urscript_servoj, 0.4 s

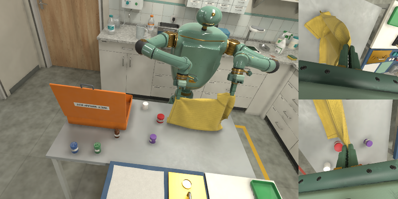R joints 101 40 -98 110 -130 96 -45, 489 -156 249, 26 0 -97, 97 -2 26, 3. L joints 94 41 -76 115 113 -118 20, 488 161 323, 37 -1 -93, 93 0 37, 4. Torso joints 371. Base. Camera 1435 -366 941, -79 3 -62, -5 99 11
servoj([1.7704, 0.6895, -1.7052, 1.9279, -2.2710, 1.6668, -0.7927]) # right
rq_move(247) # right
servoj([1.6363, 0.7164, -1.3181, 2.0115, 1.9759, -2.0542, 0.3568]) # left
rq_move(246) # left
set_torso([0.371])
set_base([0.000, 0.000, 0.0000])

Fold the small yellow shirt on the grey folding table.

servoj([1.7143, 0.6590, -1.7215, 1.8480, -2.3364, 1.5848, -0.7824]) # right
rq_move(255) # right
servoj([1.5530, 0.6828, -1.2924, 1.9132, 1.8371, -1.9933, 0.2453]) # left
rq_move(247) # left
set_base([0.000, 0.000, 0.0001])
